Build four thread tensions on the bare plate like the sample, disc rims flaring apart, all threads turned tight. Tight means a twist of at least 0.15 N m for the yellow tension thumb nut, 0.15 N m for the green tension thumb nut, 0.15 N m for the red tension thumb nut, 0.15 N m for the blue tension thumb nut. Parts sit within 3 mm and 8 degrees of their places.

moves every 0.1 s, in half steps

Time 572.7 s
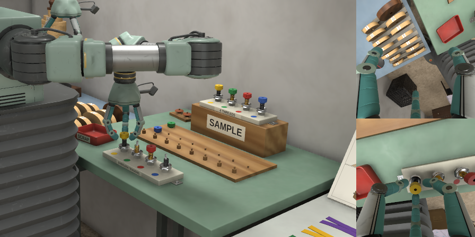C517 R468623602500600500511500401035t500475646i522513647m478513647e515557551 L414575676500600500566500425142t500582647i571459647m429459647e350526702

R498498500500358500500
R498498498500358500500
R498498498500360500500
R498498498500360500500
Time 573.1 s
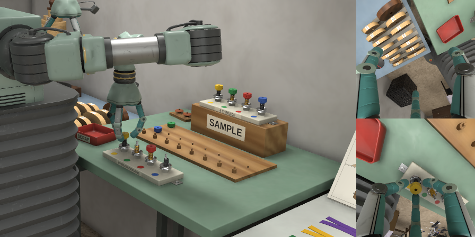C517 R467623602500600500579500438035t500475646i522513647m478513647e514550552 L414575676500600500566500425142t500582647i571459647m429459647e350526702

R500498498500360500500
R500498498500360502500
R500498498500358502500
R498498500500358500500
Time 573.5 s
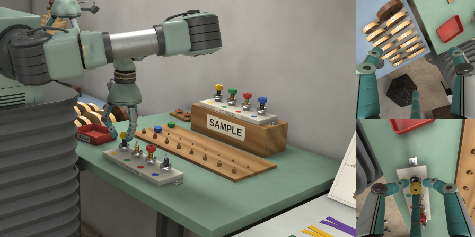C517 R468623602500600500599500513035t500475646i522513647m478513647e513544553 L414575676500600500566500425142t500582647i571459647m429459647e350526702

R498498500502358500500
R498498498500360500500
R498496498500360500500
R498496498500360500500
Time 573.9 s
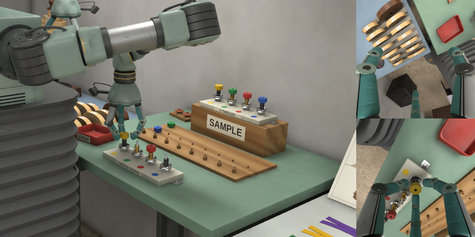C517 R467623602500600500560500580035t500475646i522513647m478513647e512538554 L414575676500600500566500425142t500582647i571459647m429459647e350526702

R498498498500358500500
R500498498500382500500
R500498498500424500500
hold
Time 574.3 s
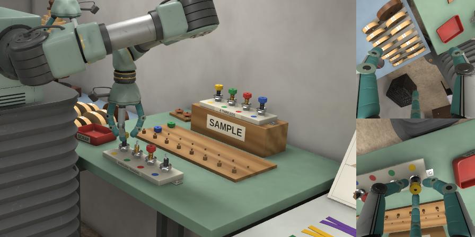C517 R467623602500600500507500600035t500475646i522513647m478513647e510534555 L414575676500600500566500425142t500582647i571459647m429459647e350526702

R498498498
hold
hold
R498498498500504500500t500503501i496498500m504498500
R498498498500508500500t500504501m504497500
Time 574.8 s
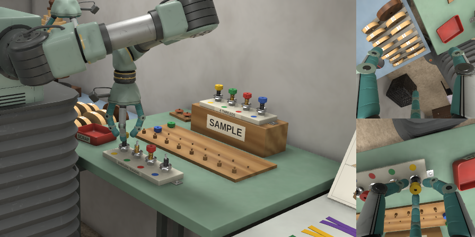C517 R467623602500600500502500600034t500475646i522512647m479513647e510534555 L414575676500600500566500425142t500582647i571459647m429459647e350526702

R498498498500510500500t500504500i495497500m504497500
R500498498500520500500t500506500i495497500m505497500
R500498498500554500500t500506500i495497500m505497500
R500498498500592500500t500505500i495497500m505497500
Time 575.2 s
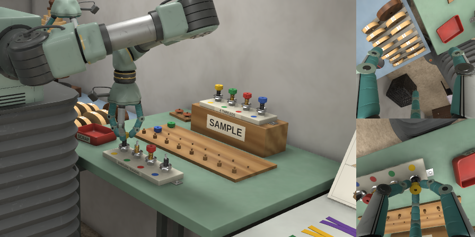C517 R467623602500600500510500600023t500481647i516510647m483510647e511534555 L414575676500600500566500425142t500582647i571459647m429459647e350526702

R498498498500620500500t500502499i498499499m502499499
R498498498500634500500t500510495i487494493m512492493
R498500498500638500500t500519490i476488485m522486485
R500498498500640500500t500523486i470485478m528482478
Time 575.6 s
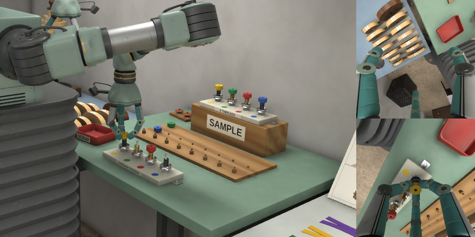C517 R467623602500600500575500566018t500483646i515507646m485510647e512540554 L414575676500600500566500425142t500582647i571459647m429459647e350526702

R500498498500640500500t500522487i471486479m528482479
R500496498500640498500i471487480
R498496498500640498500m527482480
R498496498500642500500i471488480e505528493
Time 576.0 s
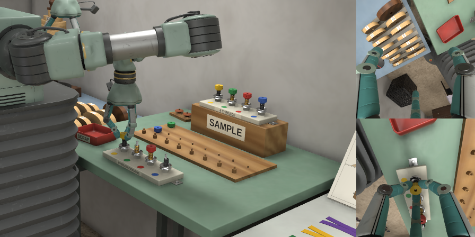C517 R467623602500600500600500494017t500484646i515506646m486510646e513546553 L414575676500600500566500425142t500582647i571459647m429459647e350526702

R499496496500642500500
R499496496500640500500
R499496496500640500500
R499496496500640500500
